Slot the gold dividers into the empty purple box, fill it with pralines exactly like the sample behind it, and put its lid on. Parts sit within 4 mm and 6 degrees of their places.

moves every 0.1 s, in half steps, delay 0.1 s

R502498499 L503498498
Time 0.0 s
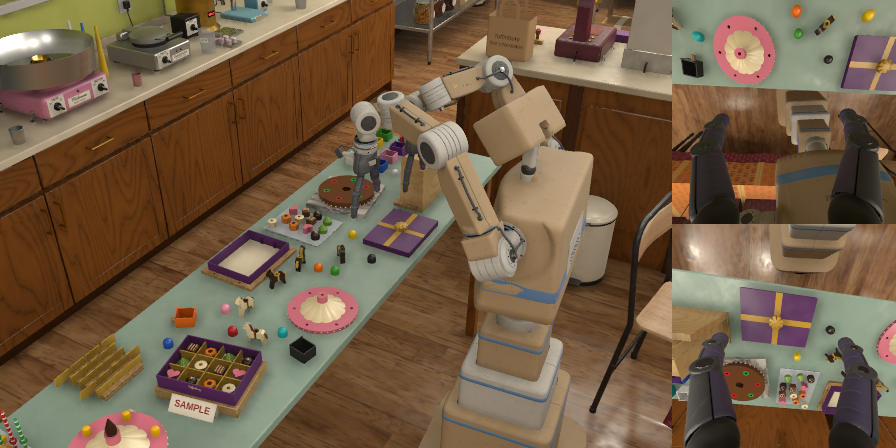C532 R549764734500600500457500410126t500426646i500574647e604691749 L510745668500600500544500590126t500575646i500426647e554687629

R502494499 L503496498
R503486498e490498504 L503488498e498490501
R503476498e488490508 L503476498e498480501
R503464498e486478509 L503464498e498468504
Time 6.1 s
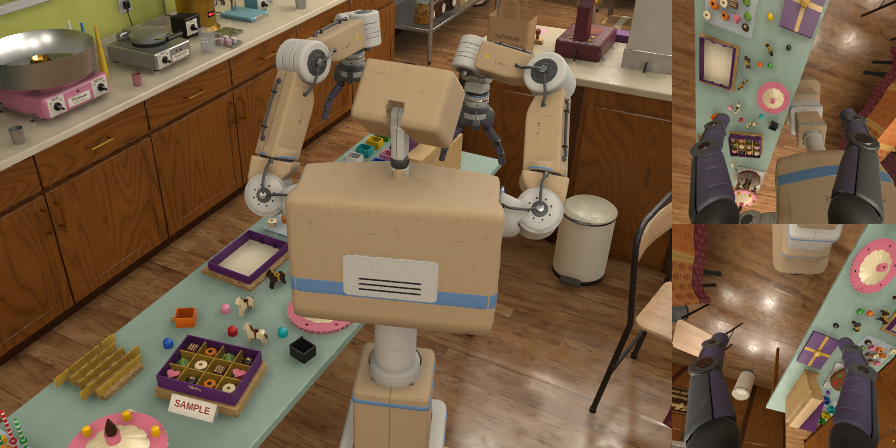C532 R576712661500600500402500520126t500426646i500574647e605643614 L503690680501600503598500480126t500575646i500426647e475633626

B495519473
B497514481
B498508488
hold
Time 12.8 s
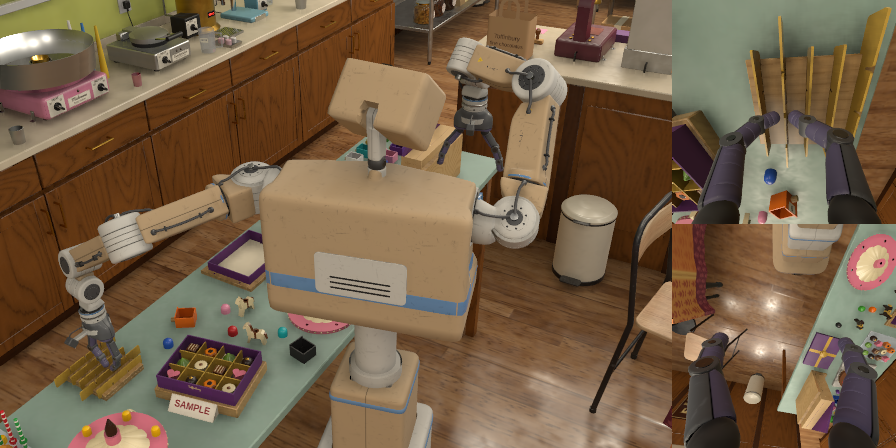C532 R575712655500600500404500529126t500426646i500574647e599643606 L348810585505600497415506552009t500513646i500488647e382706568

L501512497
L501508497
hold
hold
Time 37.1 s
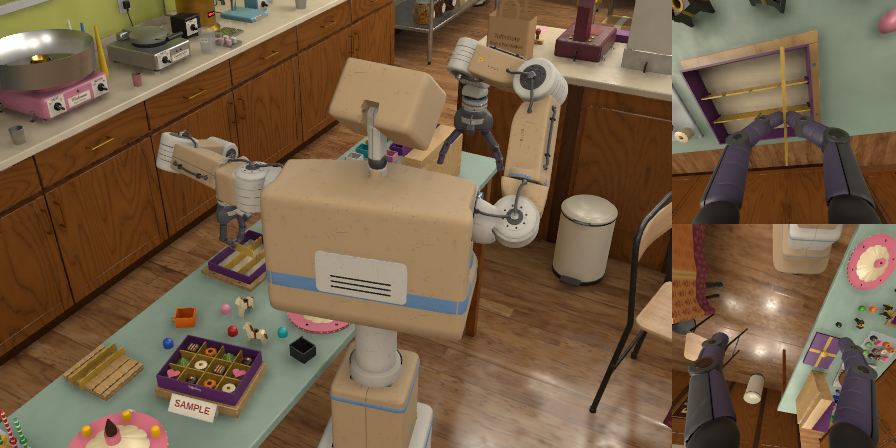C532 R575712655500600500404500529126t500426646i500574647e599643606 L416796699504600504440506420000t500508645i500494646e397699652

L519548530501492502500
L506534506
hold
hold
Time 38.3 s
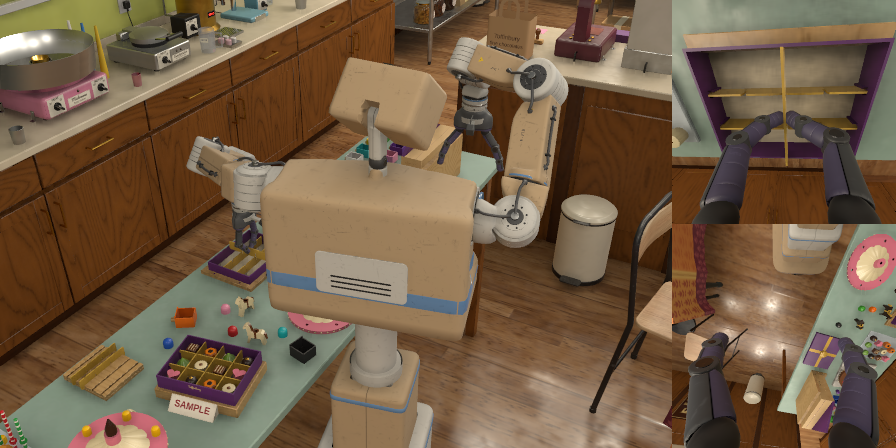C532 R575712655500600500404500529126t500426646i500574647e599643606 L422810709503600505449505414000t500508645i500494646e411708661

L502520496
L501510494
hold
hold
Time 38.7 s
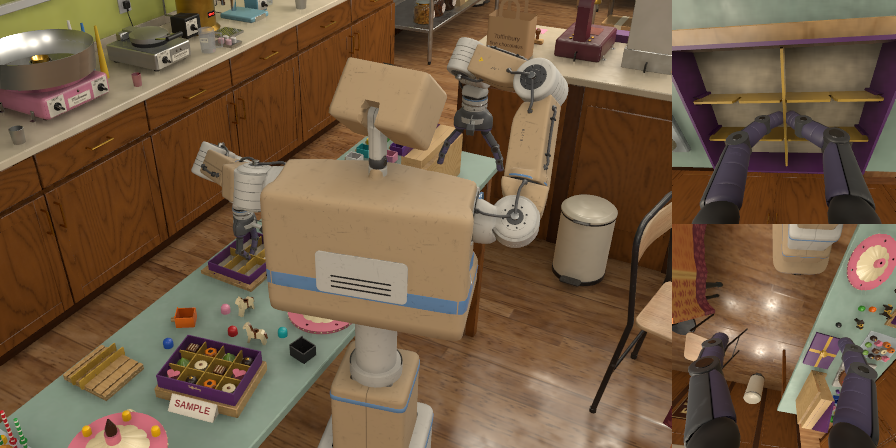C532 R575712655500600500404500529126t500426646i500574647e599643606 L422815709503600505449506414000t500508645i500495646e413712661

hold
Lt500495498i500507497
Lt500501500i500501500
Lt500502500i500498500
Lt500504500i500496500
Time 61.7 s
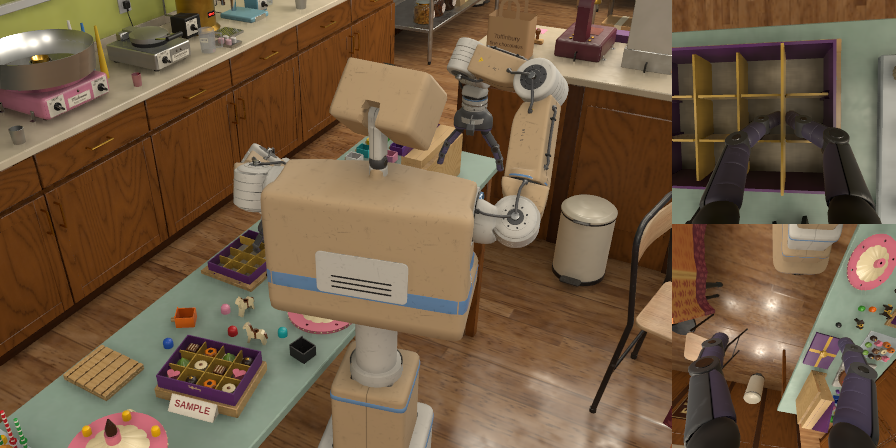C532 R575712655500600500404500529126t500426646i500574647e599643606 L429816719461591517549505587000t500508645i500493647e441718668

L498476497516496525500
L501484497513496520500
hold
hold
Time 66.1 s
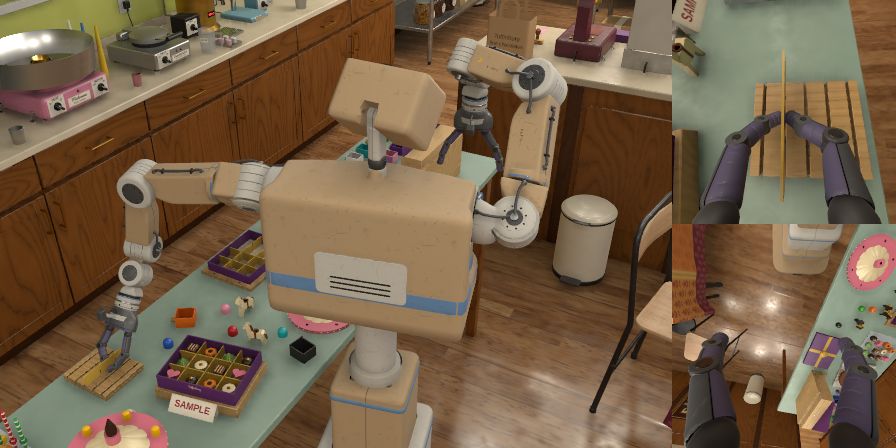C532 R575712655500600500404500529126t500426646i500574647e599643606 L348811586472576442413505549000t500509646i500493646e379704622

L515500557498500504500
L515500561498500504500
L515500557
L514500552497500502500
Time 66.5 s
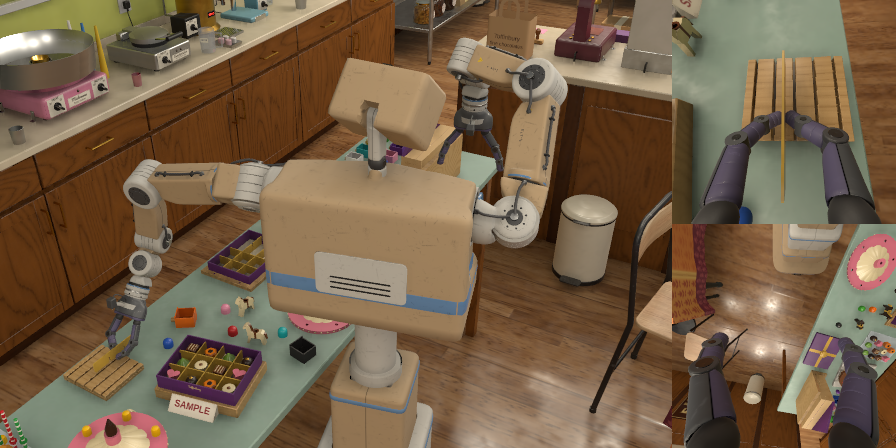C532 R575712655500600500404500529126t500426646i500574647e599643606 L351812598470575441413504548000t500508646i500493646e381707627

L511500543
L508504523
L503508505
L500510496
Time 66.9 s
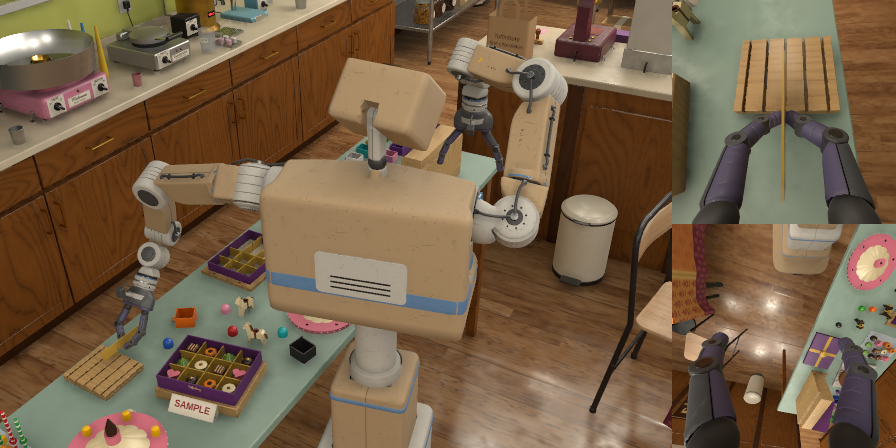C532 R575712655500600500404500529126t500426646i500574647e599643606 L353813607470574439413504548000t500508646i500493646e384711632

L500514496
L501514497
L503514498
L502512499
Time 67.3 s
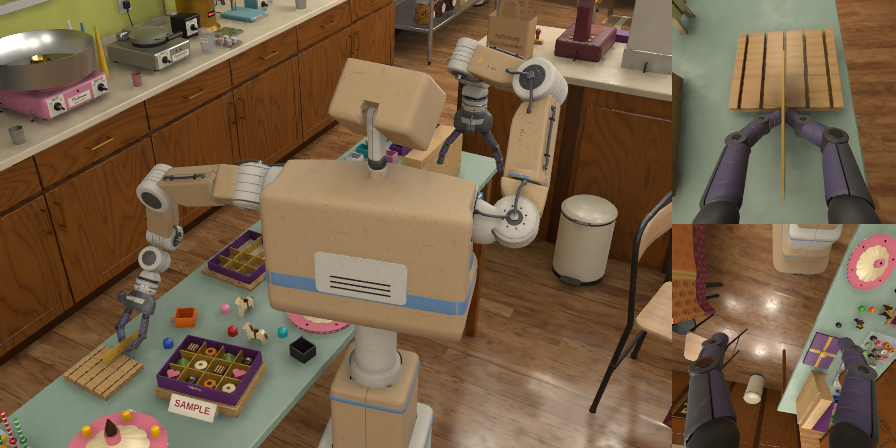C532 R575712655500600500404500529126t500426646i500574647e599643606 L353816607470574439413504548000t500508646i500493646e386714634

L501508497
hold
hold
hold
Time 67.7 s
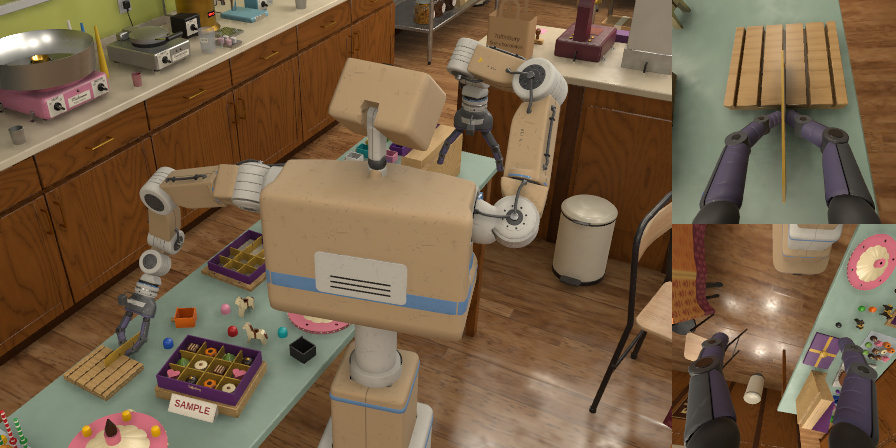C532 R575712655500600500404500529126t500426646i500574647e599643606 L353818607470574439413504548000t500508646i500493646e387716634

hold
hold
L503498501
hold
hold
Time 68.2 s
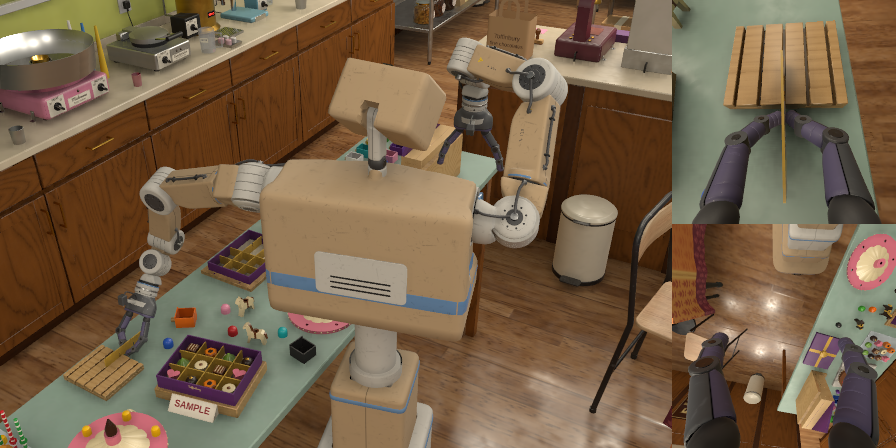C532 R575712655500600500404500529126t500426646i500574647e599643606 L353819608470574439413504548000t500508646i500493646e387716635

hold
Lt500497499i500504499
Lt500499500i500501500
Lt500502500i500498500
Lt500504500i500497500
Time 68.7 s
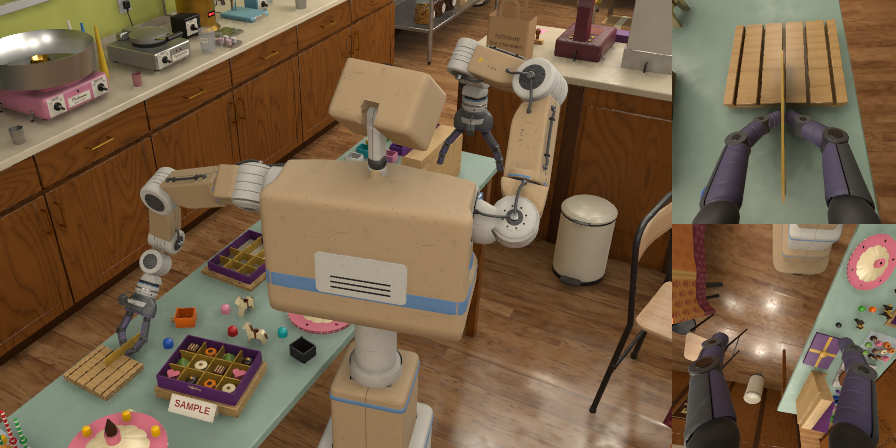C532 R575712655500600500404500529126t500426646i500574647e599643606 L353819608470574439413504548000t500509646i500493647e387716635

hold
Lt500502500i500497500
hold
Li500498500
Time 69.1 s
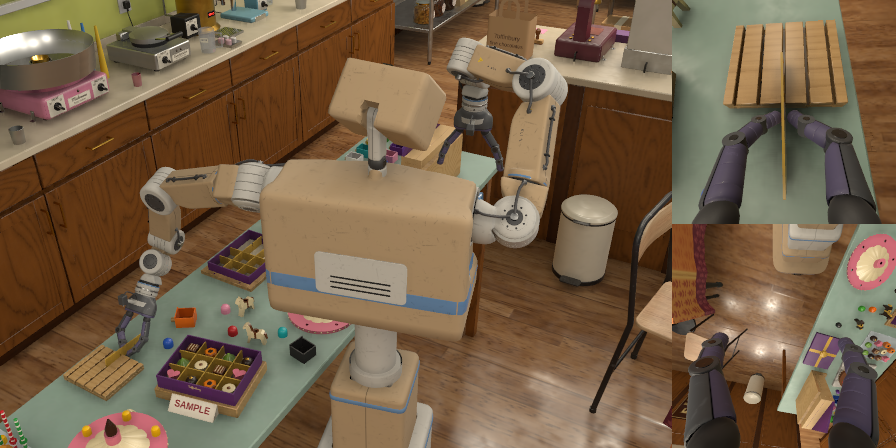C532 R575712655500600500404500529126t500426646i500574647e599643606 L353819608470574439413504548006t500512646i500490647e387716635

L501496497502502499500
L501492497510502494500t500501500
L502490496519500488500
L500488493525498487500
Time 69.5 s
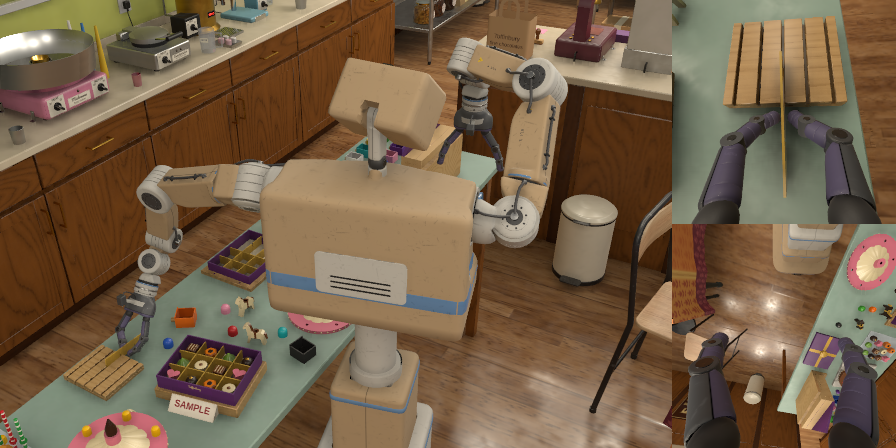C532 R575712655500600500404500529126t500426646i500574647e599643606 L353818608472577443413504549008t500513646i500488647e386714633

L501490494526500486500
L500488496527500483500
L500488496529500482500
L500486496530500481500
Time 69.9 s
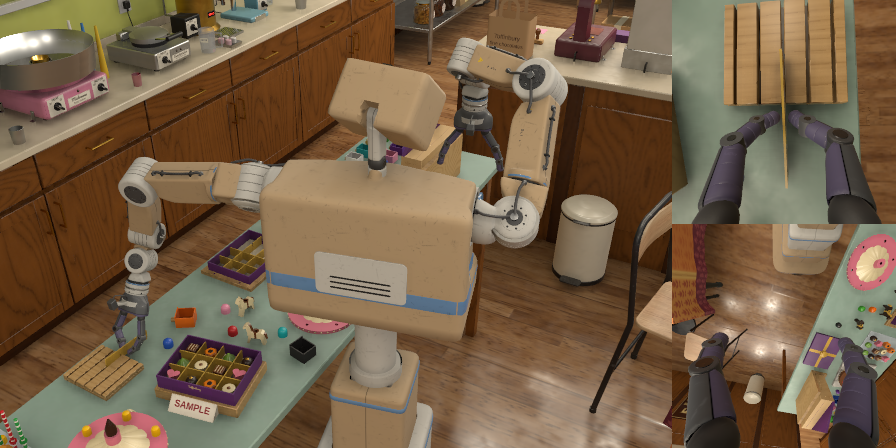C532 R575712655500600500404500529126t500426646i500574647e599643606 L353817608481589458414505550009t500513646i500488647e379704624

L501488494530500481500
L500488496529500482500
L500488496527500483500
L500490496526500486500
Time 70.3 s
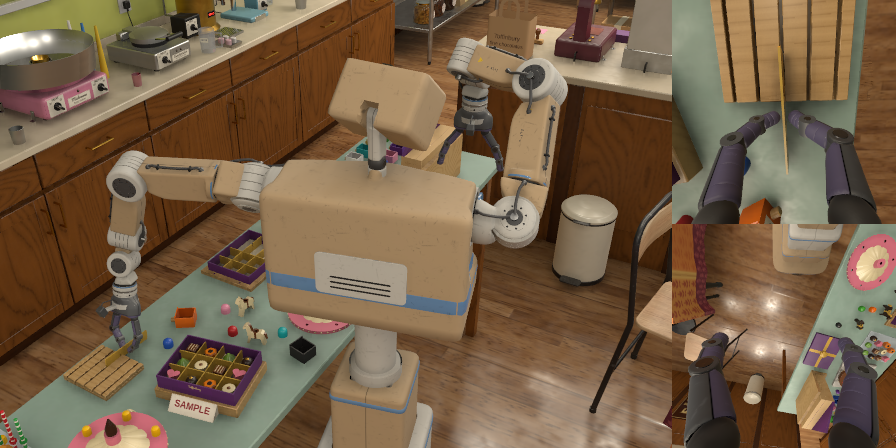C532 R575712655500600500404500529126t500426646i500574647e599643606 L353815608493597477414506551009t500513646i500488647e376695615

L502492496523498488500e500488493
L501492497
hold
L502496499502500499500
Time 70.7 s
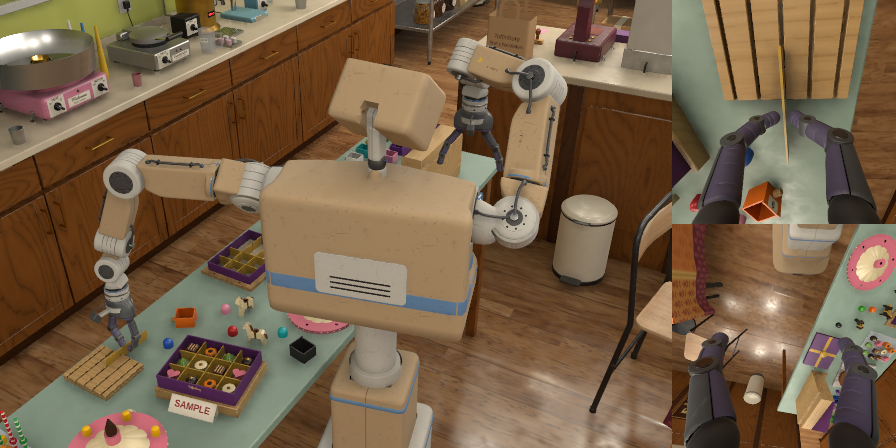C532 R575712655500600500404500529126t500426646i500574647e599643606 L353814608500599489414506551009t500513646i500488647e376692612

hold
hold
Lt500495500i500506500
hold
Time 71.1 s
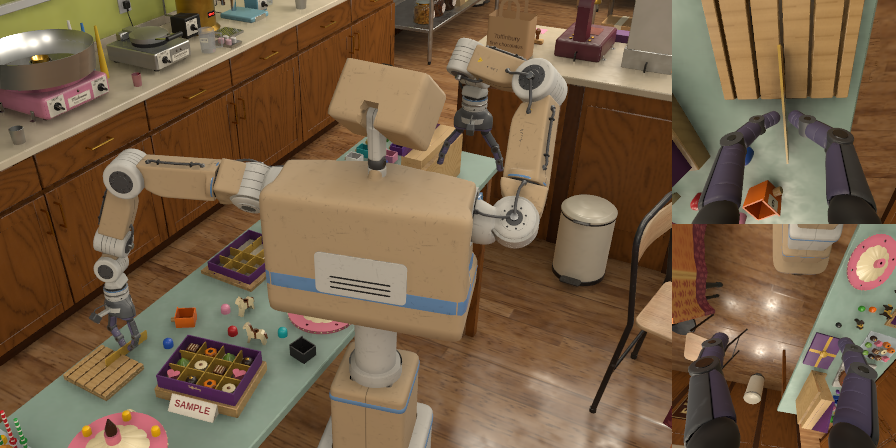C532 R575712655500600500404500529126t500426646i500574647e599643606 L353814608501599489414506551009t500513646i500488647e376692612

Lt500495500i500506500
Lt500495500i500505499
Lt500497498i500506497
Lt500494496i500511494
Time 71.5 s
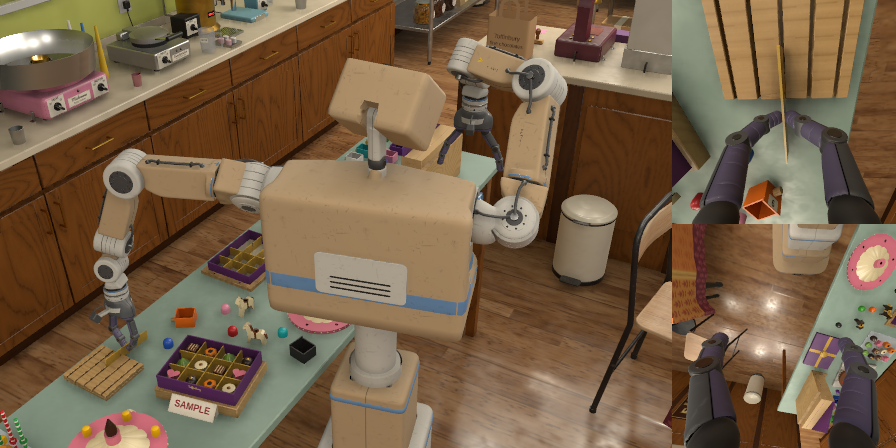C532 R575712655500600500404500529126t500426646i500574647e599643606 L353814608500599489414506551000t500508647i500492647e376692612

Lt500490494i500517491
hold
L502488499i500515493
L502462499
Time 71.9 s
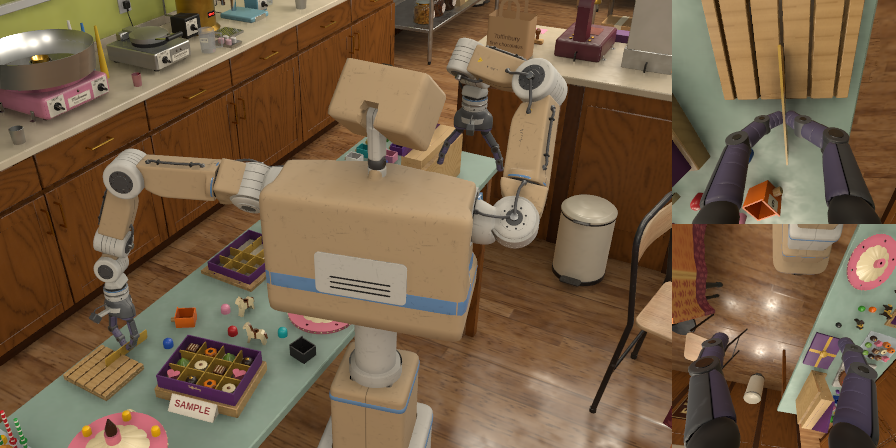C532 R575712655500600500404500529126t500426646i500574647e599643606 L353814608501599489414506551000t500508645i500494646e376692612

L504432502
L508404516
L516402540
L530438578
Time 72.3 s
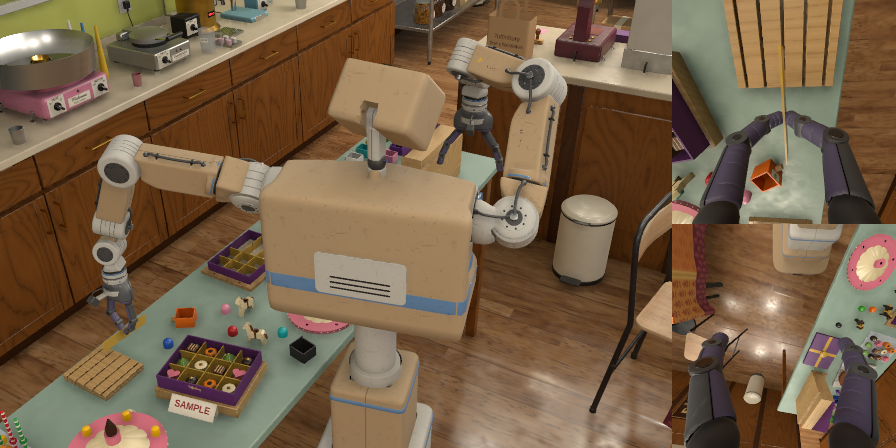C532 R575712655500600500404500529126t500426646i500574647e599643606 L354800610500599490414505551000t500508645i500494646e376681606

L541478609
L547498622
L551500624
L553498618
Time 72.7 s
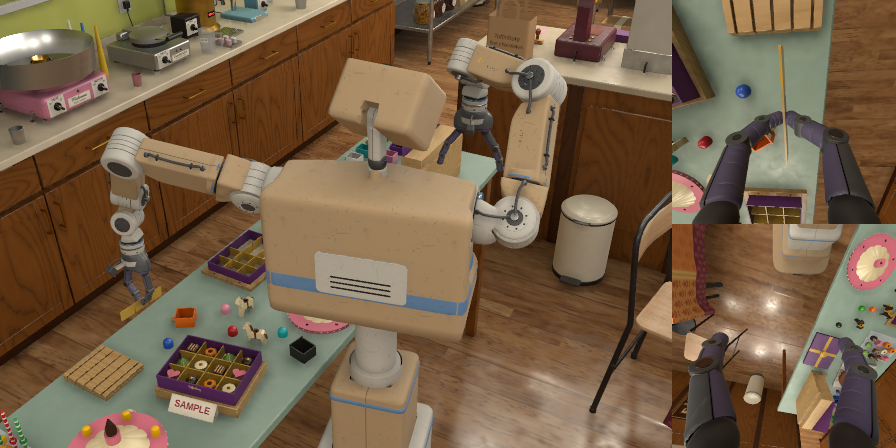C532 R575712655500600500404500529126t500426646i500574647e599643606 L362795633500599489414506551000t500508645i500494646e377678610

L558496617
L563496618
L565498613500502500500
L567498605500510500500
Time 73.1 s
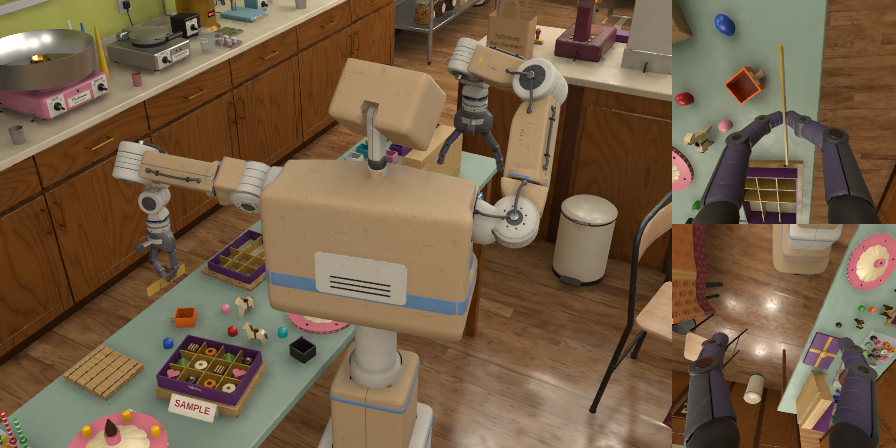C532 R575712655500600500404500529126t500426646i500574647e599643606 L374795658501599489414506551000t500508645i500494646e378690620

L567498597502524499500
L565496587502544499500e544560574
L565496580502562499500e550536575
L566496581503570498500e555520576
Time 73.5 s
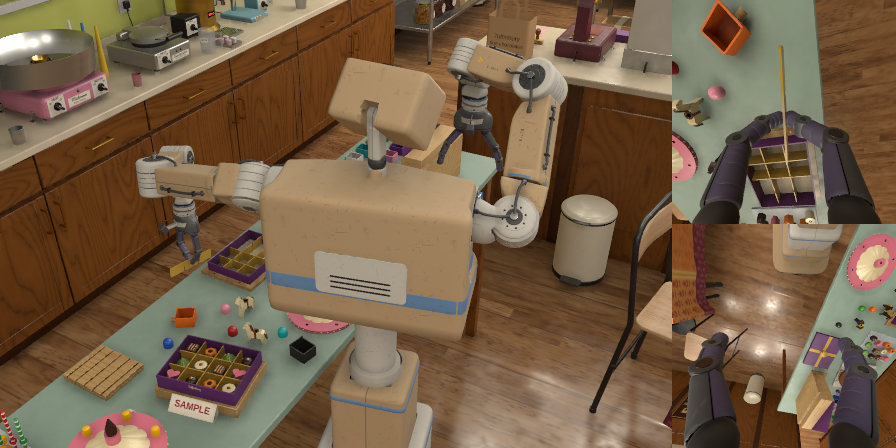C532 R575712655500600500404500529126t500426646i500574647e599643606 L387795678500599490428507569000t500508645i500494646e384706634

L565498577503570498500e558508572
L569496575503570498500e563498574
L572496575503572498500e571490571
L572496573502572496500e581488572
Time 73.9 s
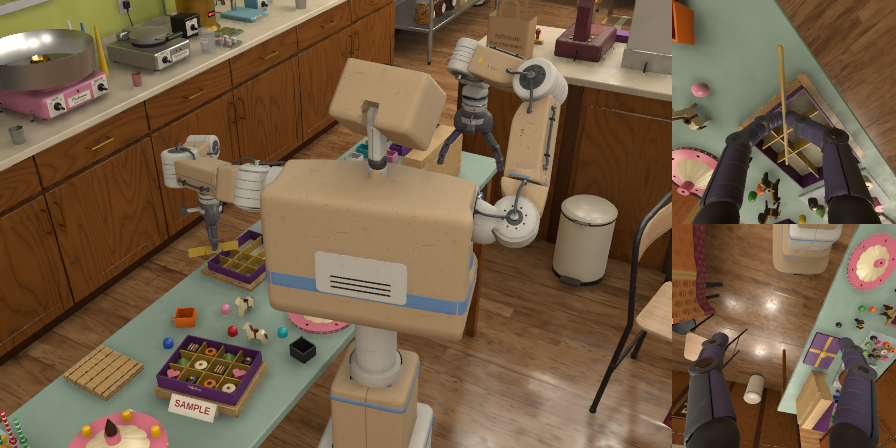C532 R575712655500600500404500529126t500426646i500574647e599643605 L401795694497600492471507595000t500508645i500494646e396708649

L576496570502570496500e590484571
L577496569502570496500e602484568
L571498564501566497500e617490558
L561506551501558497500e628516549
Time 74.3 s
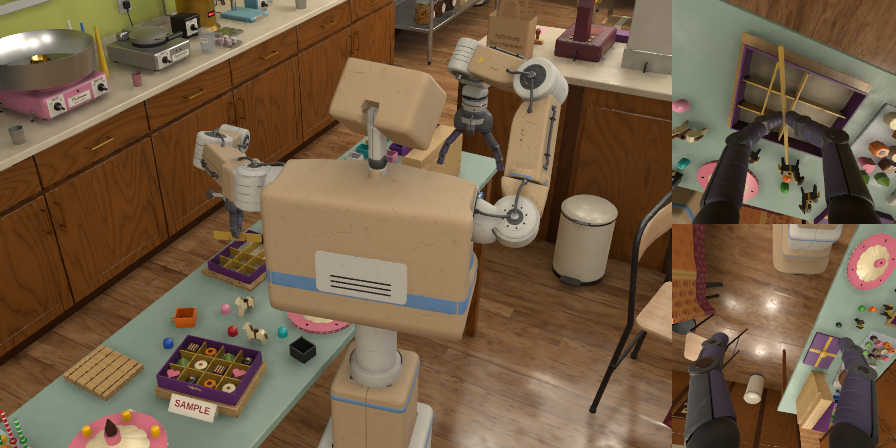C532 R575712655500600500404500529126t500426646i500574647e599643605 L417795710497600494521506598000t500508645i500494646e414704663

L553514547501550497500e637540534
L543526534502538499500e613554514
L531536526503522501500
L517540508
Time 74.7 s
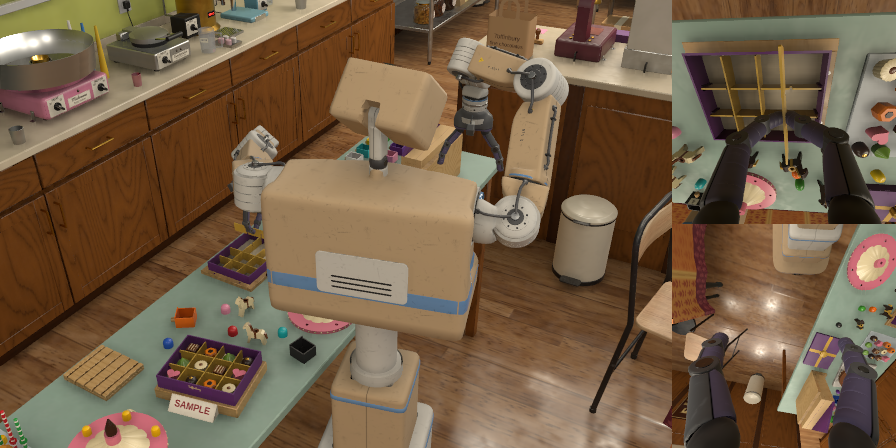C532 R575712655500600500404500529126t500426646i500574647e599643605 L427800720497600495551506586000t500508645i500494646e439710670

L504524495
L500506493
hold
L502496492
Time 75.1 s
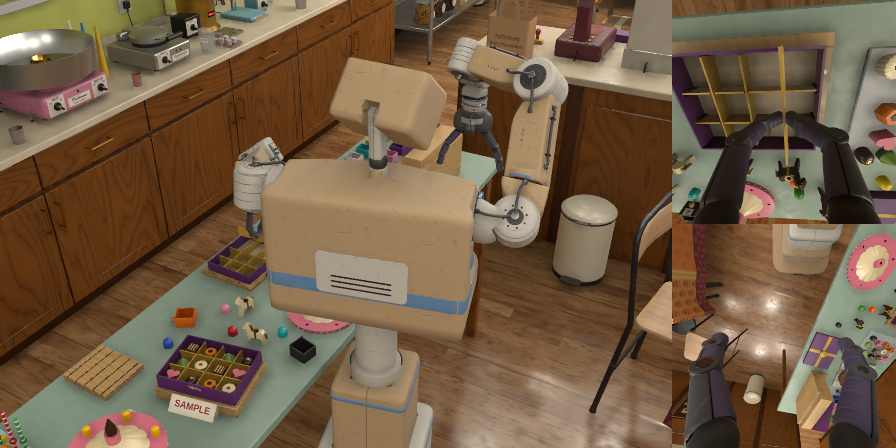C532 R574712655500600500404500529126t500426646i500574647e599642605 L428805721497600495552506585000t500508645i500494646e443716669

L502498489
L502502485
L501504483
L501502487
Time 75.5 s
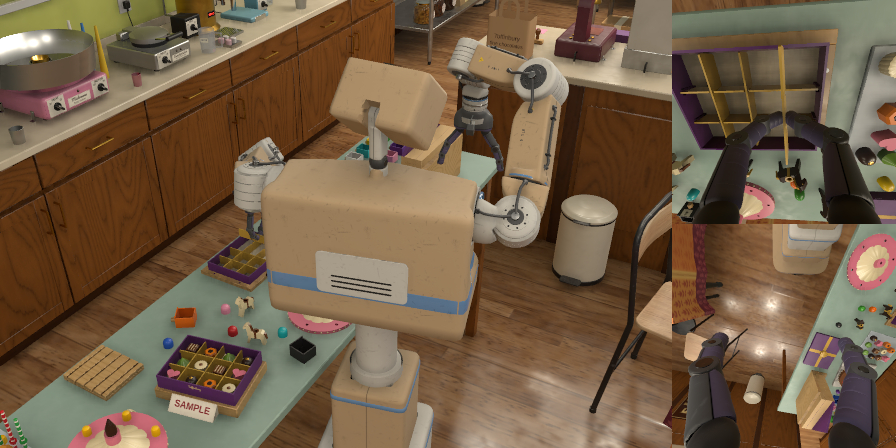C532 R575712655500600500404500529126t500426646i500574647e599643605 L428806720497600495552506585000t500508645i500494646e442716669

L502504492
L502512492
L504520491
L504520491
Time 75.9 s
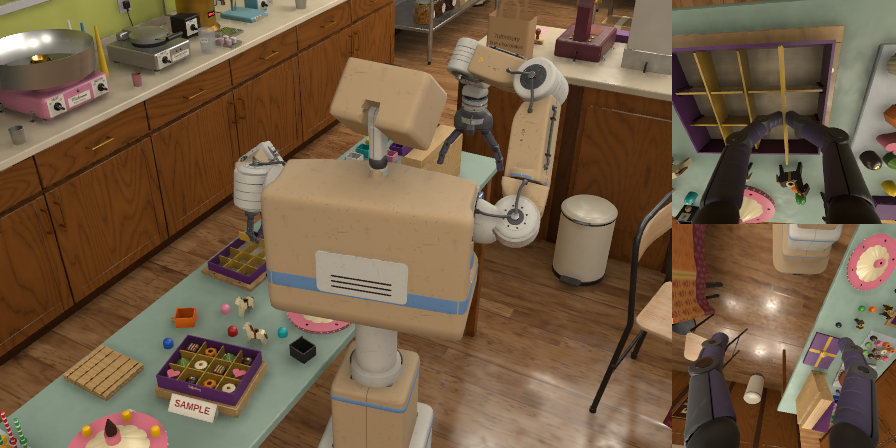C532 R575712655500600500404500529126t500426646i500574647e599643605 L428808719497600495552506586000t500508645i500494646e442717668

L502512492e507522493
Le506516494
hold
hold
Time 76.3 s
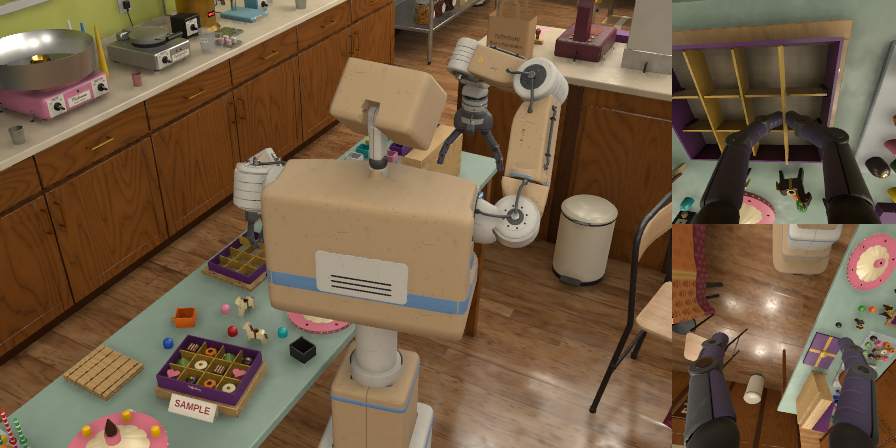C532 R575712655500600500404500529126t500426646i500574647e599643605 L429811719497600495552506586000t500508645i500494646e443721667

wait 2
L500494493502500499500
L500494493503500498500e490490504
Le489488505
hold
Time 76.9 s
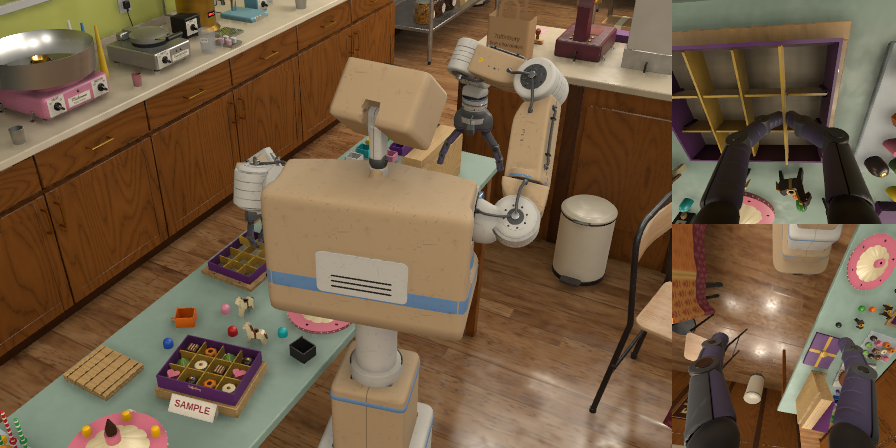C532 R575712655500600500404500529126t500426646i500574647e599642606 L428812719498600496552505586000t500508645i500494646e442720667

hold
hold
hold
L501496494
R501508494e497512507 L501504494502500499500e483488504
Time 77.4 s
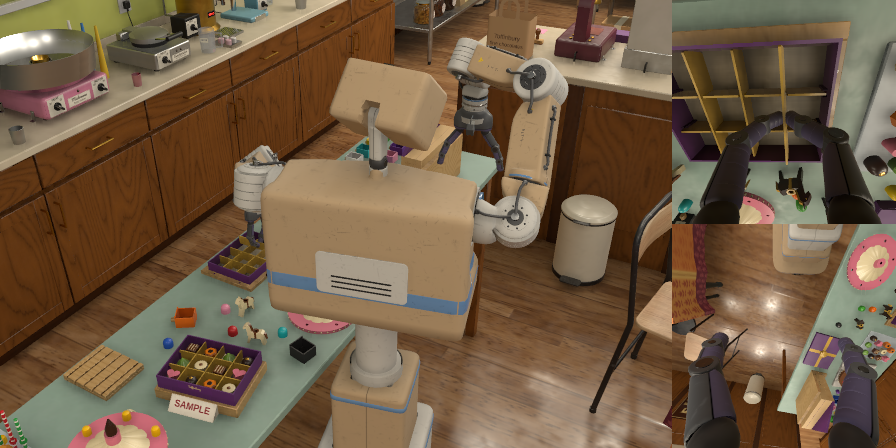C532 R575712655500600500404500529126t500426646i500574647e599643605 L428811719498600496552504586000t500508645i500494646e442719668

R502518496e497524507 L503514493e474486507
R502522496e496528505 L500518493e480498506
R501514494e495520503 L500510493e494506502
Le501504502
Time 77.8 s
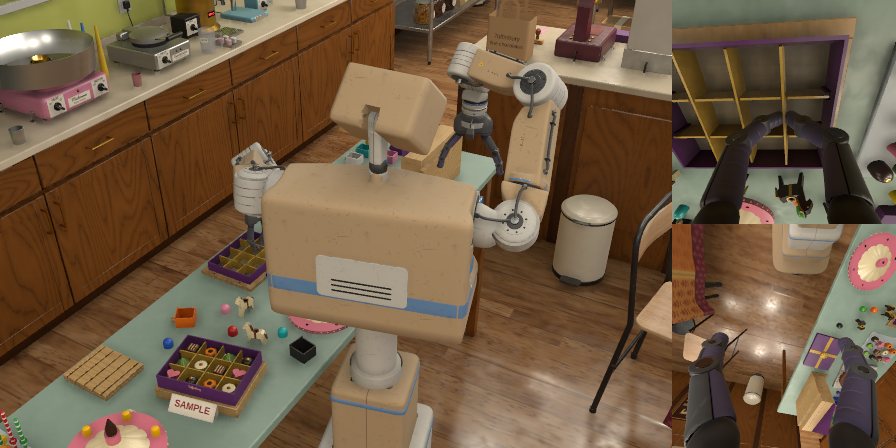C532 R575715655500600500404500529126t500426646i500574647e599646606 L428815719498600497552503586000t500508645i500494646e437718669

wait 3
Lt500494498i500509496
Lt500499499i500502499
Lt500502500i500499500
Lt500503500i500497500
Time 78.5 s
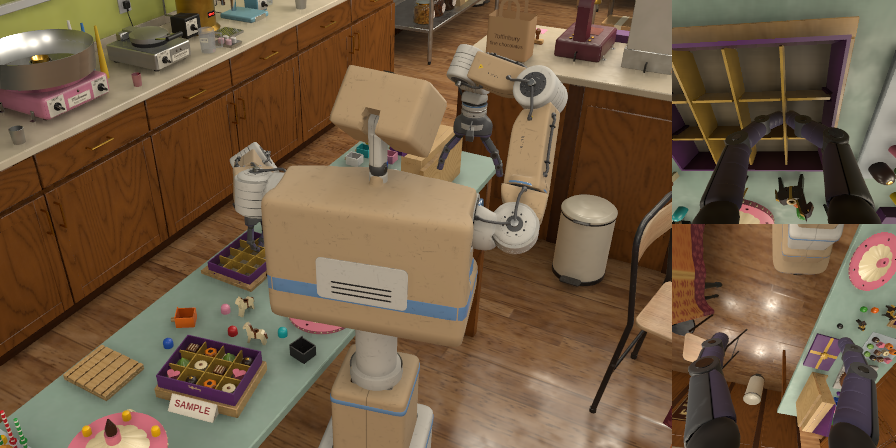C532 R575716655500600500404500529126t500426646i500574647e599647606 L428815719498600497552503586000t500508645i500494646e437717669

Lt500503500i500497500
hold
Lt500501500i500497500
Li500497500
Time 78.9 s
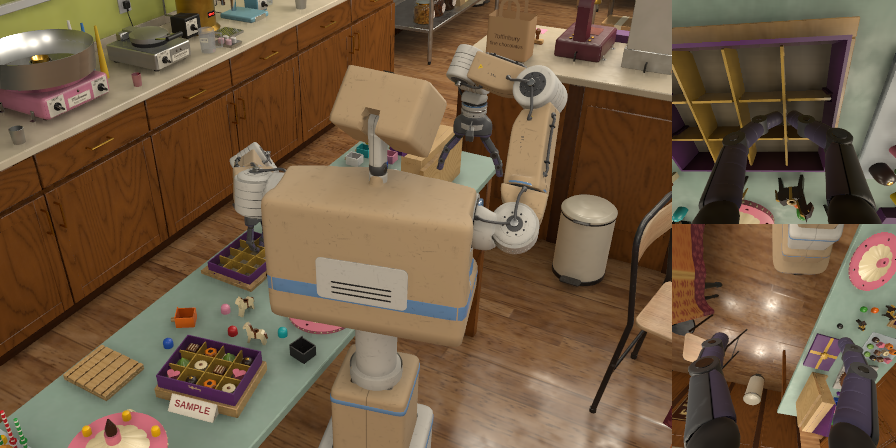C532 R575716655500600500404500529126t500426646i500574647e599647606 L428815719498600497552503586005t500512645i500491646e437717669

L501488494
L501466494
L501440494t500501500e487462506
L503414493t500501501e482452505
